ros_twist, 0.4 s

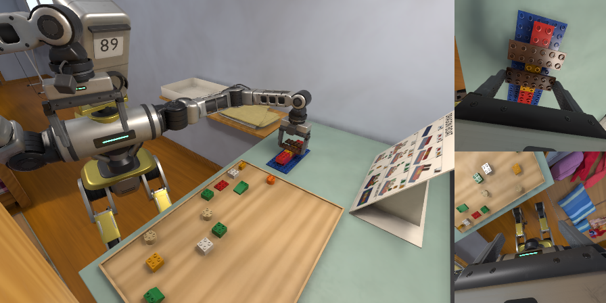R 271 -45 319, 0 0 -100, 0 -100 0, 110. L 288 626 58, 0 0 -100, 97 25 0, 97. Base. Camera 793 -50 563, -69 47 -56, 56 83 1

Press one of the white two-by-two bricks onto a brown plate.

right_twist: {linear: {x: 0.000, y: 0.000, z: 0.000}, angular: {x: 0.00, y: 0.00, z: 0.00}}
right_gripper: {position: 0.110}
left_twist: {linear: {x: -0.001, y: -0.002, z: 0.009}, angular: {x: 0.00, y: 0.00, z: 0.00}}
left_gripper: {position: 0.110}
cmd_vel: {linear: {x: 0.000, y: 0.000}, angular: {z: 0.000}}
